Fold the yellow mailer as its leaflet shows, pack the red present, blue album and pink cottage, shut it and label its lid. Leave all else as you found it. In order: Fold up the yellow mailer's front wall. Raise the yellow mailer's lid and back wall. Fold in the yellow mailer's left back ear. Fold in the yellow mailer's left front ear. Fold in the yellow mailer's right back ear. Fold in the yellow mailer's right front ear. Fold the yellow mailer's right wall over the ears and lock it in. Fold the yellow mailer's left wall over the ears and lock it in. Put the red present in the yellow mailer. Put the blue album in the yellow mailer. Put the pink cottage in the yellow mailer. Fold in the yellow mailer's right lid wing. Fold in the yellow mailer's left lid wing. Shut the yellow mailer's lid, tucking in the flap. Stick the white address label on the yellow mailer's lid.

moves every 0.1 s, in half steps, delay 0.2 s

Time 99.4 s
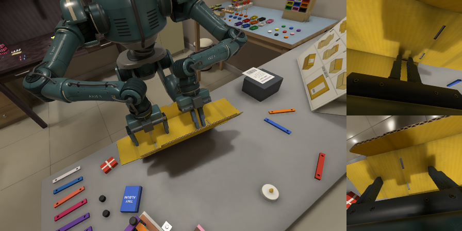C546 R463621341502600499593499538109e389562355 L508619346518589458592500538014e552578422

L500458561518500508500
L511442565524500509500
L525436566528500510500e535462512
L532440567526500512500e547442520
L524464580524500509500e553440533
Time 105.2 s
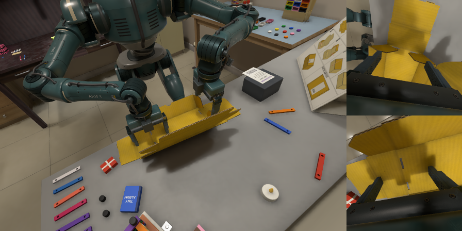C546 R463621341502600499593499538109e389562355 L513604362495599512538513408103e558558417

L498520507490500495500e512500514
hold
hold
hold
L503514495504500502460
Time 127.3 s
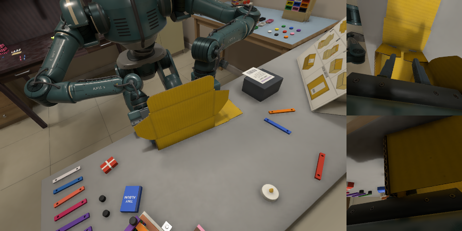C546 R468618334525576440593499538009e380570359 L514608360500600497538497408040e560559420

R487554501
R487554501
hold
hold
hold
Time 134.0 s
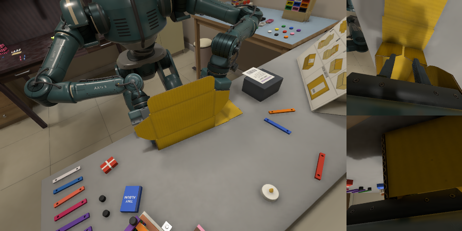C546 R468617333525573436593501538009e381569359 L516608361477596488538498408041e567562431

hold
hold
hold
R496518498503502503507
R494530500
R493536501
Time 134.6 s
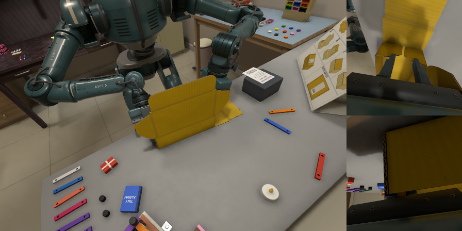C546 R468616334523574437593503538009e381569359 L516608361477597489538498407042e567562431

R490544501501502504500
R490546501
hold
hold
hold
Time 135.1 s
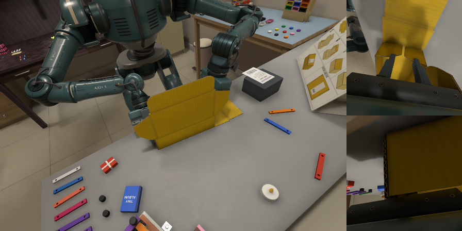C546 R468618334524575439593501537009e381570359 L516608361477597488538498408042e567562431

R492542499498500504500
hold
hold
R490546498495500504508
R490552498 L500532506
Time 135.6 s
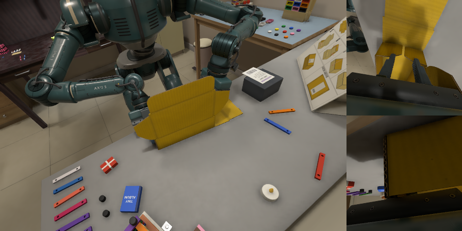C546 R468618334524576439593501538009e381570359 L516608361477597488538498408042e567562431

L500520506
R490552498 L500504506
L504484507
L508464506505500496500
L517458504504500489500
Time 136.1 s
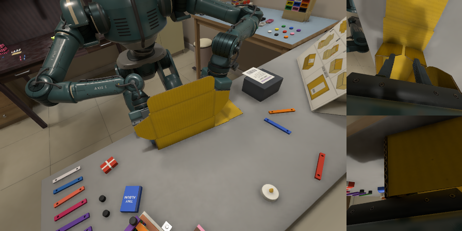C546 R468619334523577440593501538009e381570359 L516606362477597491538500408045e567561431

L520468504505500485500
R489550496493502501500 L514484501
L504496499503500497500
L500502497502500499500
hold
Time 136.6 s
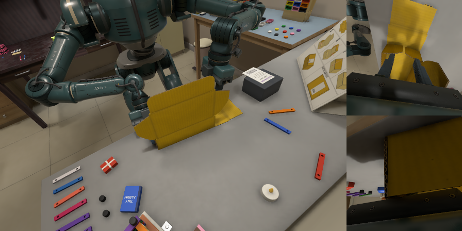C546 R468619334523577441593501538009e381570359 L520598364485599493538500408045e568557430

R492548497493502501490 L502504496502494499460
R493542495491502502500 L509506498508470493460e499492496
R496534495 L517510498512444487460e495488488
R499528496 L524512500512430484500
R500520494491502505500 L528514502512426487500
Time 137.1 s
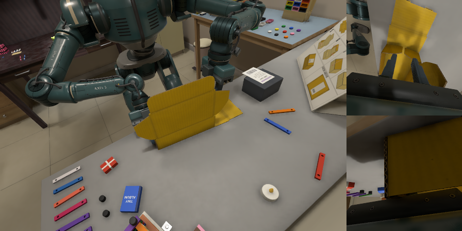C546 R468619334523577441593501538009e381570359 L521599364490599495552501415027e567555428

L534516502508426493500
R499520493 L538520504503426497500
R494520481 L541522504502426499500
R488520468 L541524501500424500500
R482520458 L544530502501424502500
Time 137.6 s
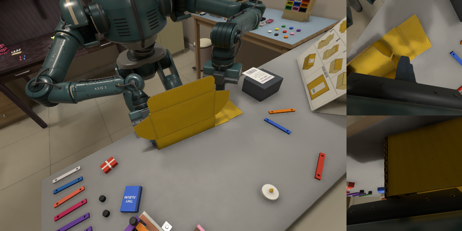C546 R468619334523577441593501538008e381570359 L530602365500600500595500469000e568557430

R479520460 L546534505501428502500e512510526
R483518472 L549546508500442500500e512508526
L550556509500458500500
L538556510500478500500
L525546507
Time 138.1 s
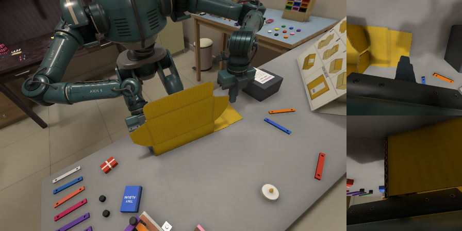C546 R466619328523577441593501537009e379568359 L543612367500600500595500531000e571560437

L513528502
L503510500
hold
hold
hold
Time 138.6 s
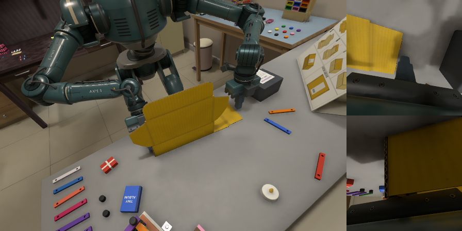C546 R466619328523577441593501537008e379568359 L547620368500600500593500537000e571562439

hold
hold
L499500498
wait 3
L502514499
L500526497
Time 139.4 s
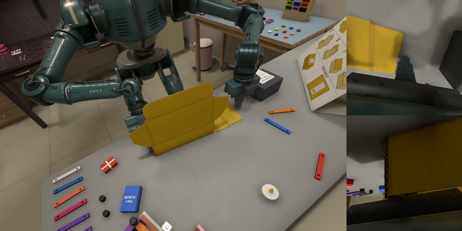C546 R466619328523577441593501537009e379568359 L547620368500600500593500537000e571562439

L496520495
L490508495
L485506492
L483506493
L489506494
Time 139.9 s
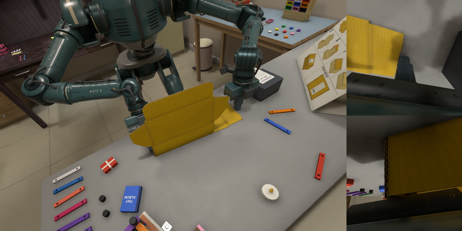C546 R466619328523577441593501537009e379568359 L546622368500600500593500537000e570564438

L490506495
L490500495498502504500
L492494497497502508500
L492490497491500521500
L492488497486500536500
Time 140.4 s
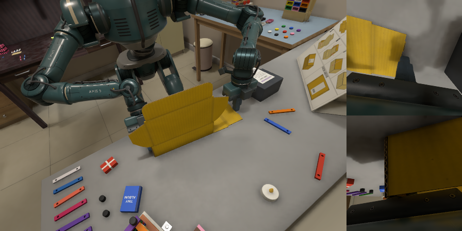C546 R465619327523577441593502537009e378568359 L545622367499600499593502536000e571564438

L492484497483500544500
L488480495483500544500
L479476491486500539500
L470474487488500532500
L456490483492502518500
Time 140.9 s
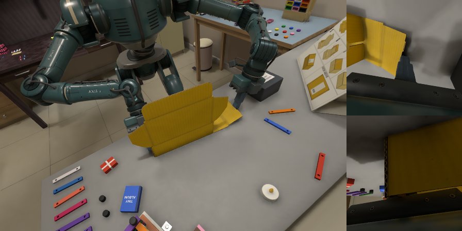C546 R465619327523577441593502538009e378568359 L543616366464592486586539534000e574565448

L449510481
L463530485503500497500
L481540490505500490500
L478534493503500492500e493504482
L470528489
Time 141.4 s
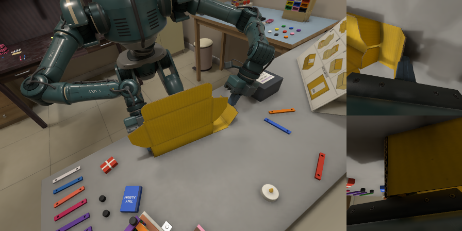C546 R465619327522577441593502537009e378568359 L535618363461591484585542533000e572568445

L480504489500500500500
L492480494498500504500
L489464494497500508500
L481456490495500512500
L466454485495500515500
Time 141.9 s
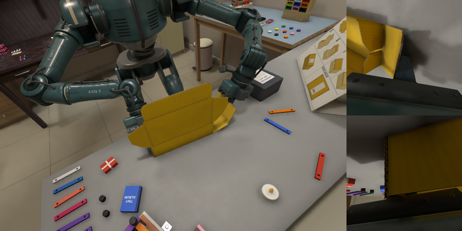C546 R465619327522577441593502537009e378568359 L530617361459589484583545532000e571568443

L453458480495500515500
L446472478495500515500
L450484480496500514500
L471494488
L489500494500500503500
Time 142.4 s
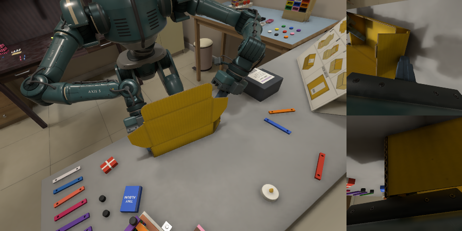C546 R465619327522577441593502537009e378568359 L518607356447582479576557530000e569568440

hold
L502504499
L502504499498500501540
L507508502497500505540
L513512502497500508540
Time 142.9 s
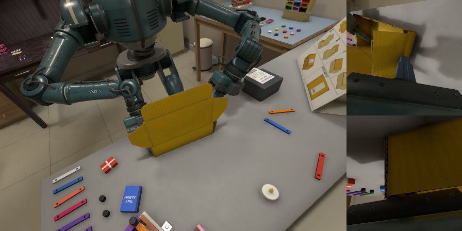C546 R465619327522577441593502537009e378568359 L517607356446581479576558529001e569569439

L515512502496500511540
L514512501496500511500
L514510501496500511500
L515512502496500511500
L515514502495500512500
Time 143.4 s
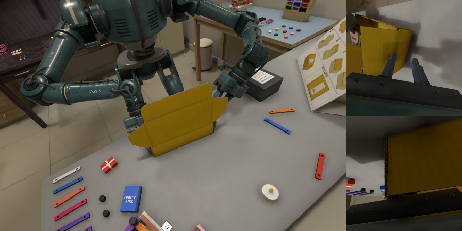C546 R465619327522577441593502537009e378568359 L521610357438575476570566527046e570572444

L510514502495500510500
L489504494500500503500
R500520494490500504500 L466492485503500495500
L450486480504500489500e493486464
L449484478505500488500
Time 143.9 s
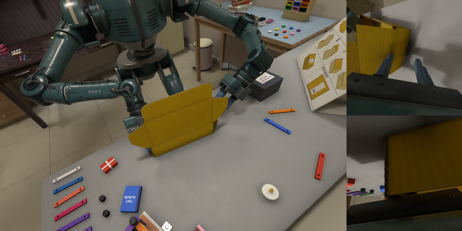C546 R465619327522577441593502537009e378568359 L519610357434571474566570525050e569573444

L448486479508500482500
L447498482513500475500
L465508488516500467500
L485514492518500460500
L495516494510498454500
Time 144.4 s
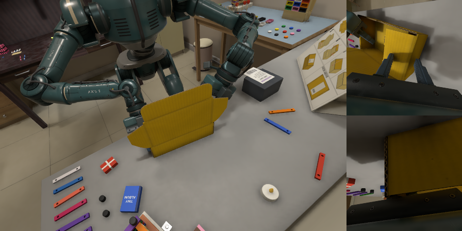C546 R465619327522578441593502537009e378568359 L508607352451585482579552531050e565568431

L498516491500498452500
L501518489492498454500
L504518483485496455500
L507516481477494459500
L510514481471494461500
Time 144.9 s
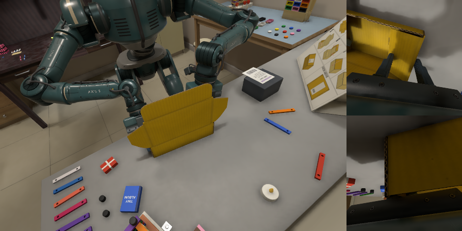C546 R465619327522578441593502537009e378568359 L508611350497597478593511534050e559562420

L515512481464496468500
L517510480458496473500e506508510
L518510481455496478500e512510516
Re507504499 L517508483457498484500
L512506489474500491500
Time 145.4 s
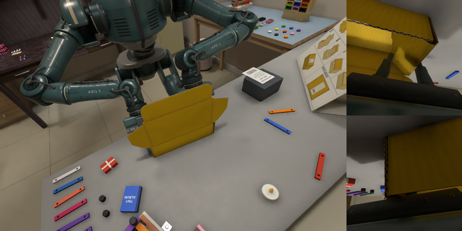C546 R465619327522578441593502537009e378568359 L512613345522580444593500536050e559563421

hold
R500520497
hold
L504504499502500499460
L504504499502500499460
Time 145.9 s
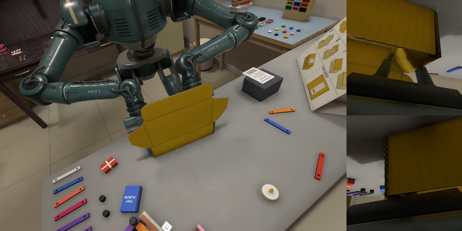C546 R465619327522578441593502537009e378567359 L512613345524575438593500536050e560565423

L507504499500498500460
L508504501500498500490
L506504500500500500490
L502504499501502502479
L506506500
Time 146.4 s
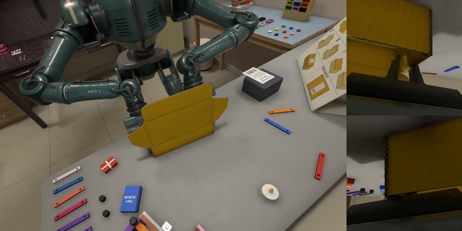C546 R465619327522578441593502537009e378567359 L514613345524575438593500536020e561565424

L504506499
L507506499
L508506501
L510508499
L510508499
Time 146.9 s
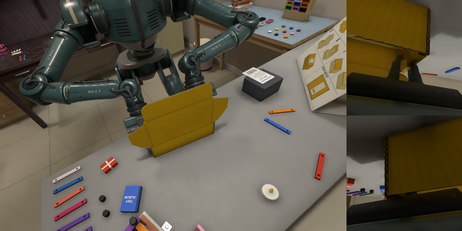C546 R465619327522578441593502537009e378567359 L515613345522575437593503536017e562565425

hold
hold
hold
L504516499508498493511
L499526498513498494500
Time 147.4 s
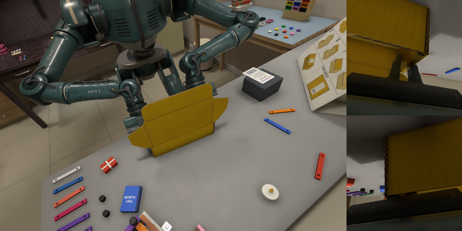C546 R465619327522578441593502537009e378567359 L515613345522575437593503536016e563565426

L493532498514500495500
L492522497511500498500
L496514498507500499500
hold
hold
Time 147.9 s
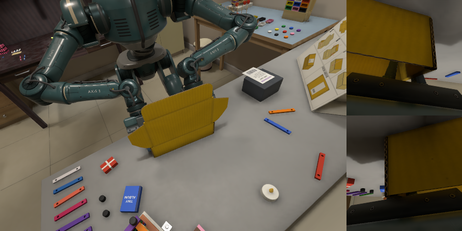C546 R465619327522578441593502537009e378567359 L514618345524579444593498536028e560566422

hold
L506504500502500499490
L511502504503500497490
L517502507503500497490
L520502504502498496490
L515502502502498496490
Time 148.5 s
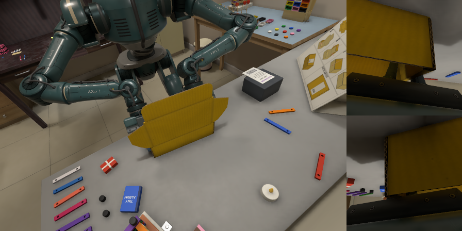C546 R465619327523578441593502538009e378567358 L514618346523580444593498536021e561566423

L513502499502498496492
L506502498503498497495
L506502498503498497495
hold
L506502500502498496500
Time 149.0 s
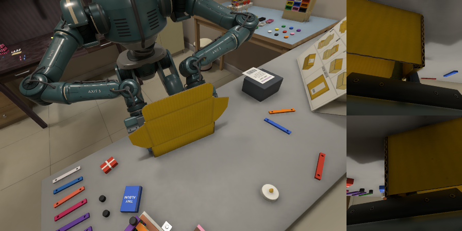C546 R465619327523578441593501538008e378567358 L516618346523580444593498536009e561565424

hold
hold
L507508499493498492506
L509516498488498489500
L510526499489498491500
L511536504496498493506
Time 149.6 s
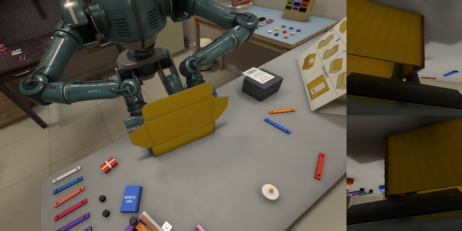C546 R465619327523578441593501538009e379567358 L516618346525576440593498536009e561566425

L511544506
L511552509e497512503
L511552509
hold
hold
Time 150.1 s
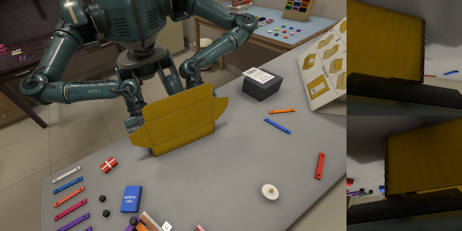C546 R465619327523578441593501538008e379567358 L516619346525575439593498536009e561567425

hold
R502510496490502501540 L511538506499498496540
R506502495489502499540 L512528505497498497540
R512494495492502497540 L511516504496498498540
R513486499497500497540 L508504501493498498540
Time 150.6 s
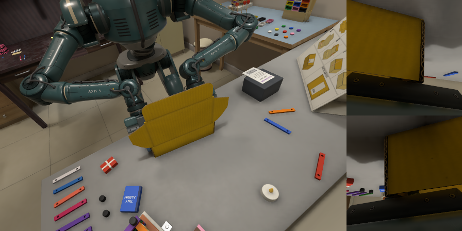C546 R465618327523577440593502537022e379567358 L516619346525576440593498536019e562567425

R503474516511500504538 L506492500494500500532
R491458532526502509500 L503480503500500503500
R485434532535502512500 L493464517516500510500
R482422521537500515500 L486452533532500515500
R466440501536492517500 L489434533539500517500e505446485
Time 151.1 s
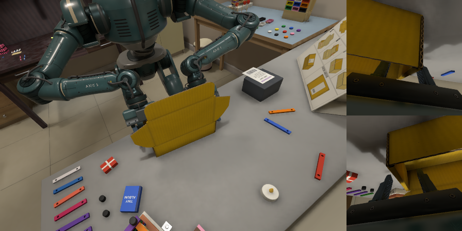C546 R464606332517588457593500537070e380562356 L516613350521583448593500538060e563564426

R442468479533482516500 L498420528537502515500e504446486
R425488462523474512500 L520422533524502509500e516458510
R418498458514472507500 L545442543508500503500e537466542
R415502455511472506500e438488520 L564466553
R417504456509472508500e448484519 L569488554
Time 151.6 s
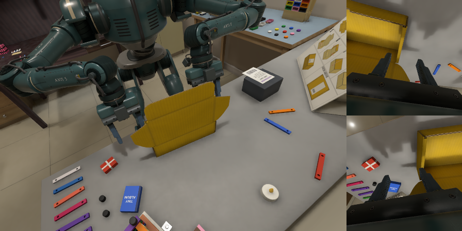C546 R448600326512597479585501553069e370554357 L521596359513593467593500537060e568552428

R426520461508476506500 L561500548
R438538469508480506500 L546504537
R456546477507484505500 L524502519
R473544484503490503500 L507500505
R486530493501496502500
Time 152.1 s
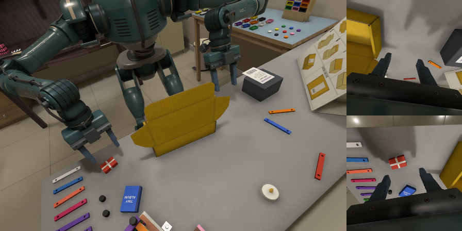C546 R430606316510599489572500570069e361554361 L535594370513593467593500537060e576550445

hold
L500502500
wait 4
R498498501 L501500502
hold
hold
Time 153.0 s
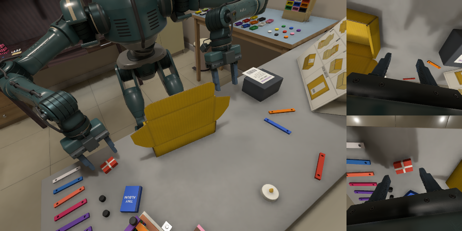C546 R429610315510599490570500571069e360555362 L535595370513593467593500537060e576550445

hold
R500516500500498500496
R500530500
R499536498500498500496
R499534498
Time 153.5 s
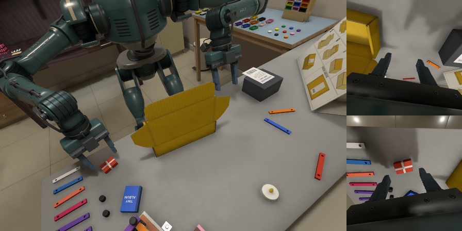C546 R428612315510599490570500571065e360556362 L535594370513593467593500537060e576550445

R498532501500500500496
R500526500
R500516500500500500496
hold
R500500500500500500496
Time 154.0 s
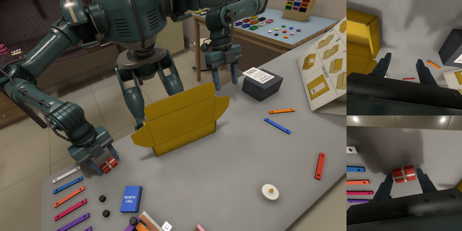C546 R428620315510599490570500572054e361559363 L535595370513593467593500537060e576550445

hold
R500498500500500500496
hold
hold
hold
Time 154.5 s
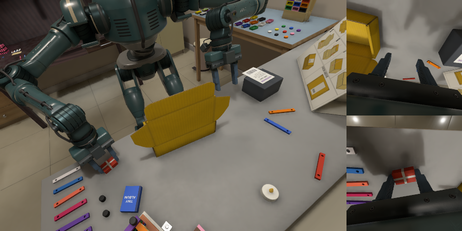C546 R428620315510599490570500572048e361559363 L535595370513593467593500537060e576550445

R500476500500500500496
R502450499
R505430503500502500500
R512424511497504500500e496468495
R531430526492512497500e499472496
